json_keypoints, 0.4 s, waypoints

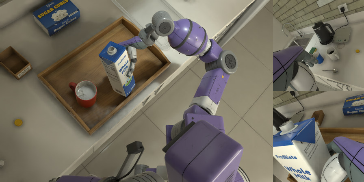R 316 -417 1064, 17 84 -52, 82 -42 -39, 62, tips 15 10 125, 20 86 125, 3 86 125, -12 86 122. L 420 -23 1268, 0 0 -100, -100 0 0, 96, tips 15 12 123, 21 -106 124, 4 -106 125, -13 -107 122. Camera 390 -21 1868, -16 -37 -92, -99 -1 17
{"right": {"points": [294.7, -517.0, 1126.5, 282.1, -399.7, 1080.0, 349.2, -433.8, 1047.9], "thumb": [15.4, 9.6, 124.6], "index": [20.4, 86.3, 125.2], "middle": [3.4, 86.3, 125.5], "ring": [-12.3, 85.9, 121.9]}, "left": {"points": [419.6, -23.4, 1387.8, 361.6, -23.5, 1267.8, 477.6, -23.4, 1267.8], "thumb": [15.0, 12.0, 123.1], "index": [21.1, -105.6, 124.2], "middle": [4.0, -106.2, 125.3], "ring": [-12.5, -106.9, 121.5]}}

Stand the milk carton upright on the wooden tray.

{"right": {"points": [281.3, -538.0, 1113.4, 292.9, -431.8, 1049.3, 351.1, -464.2, 1041.3], "thumb": [16.6, 30.5, 122.5], "index": [20.9, 74.3, 124.5], "middle": [3.7, 77.4, 124.4], "ring": [-12.7, 82.4, 121.6]}, "left": {"points": [419.6, -23.3, 1387.8, 361.6, -23.4, 1267.8, 477.6, -23.3, 1267.8]}}
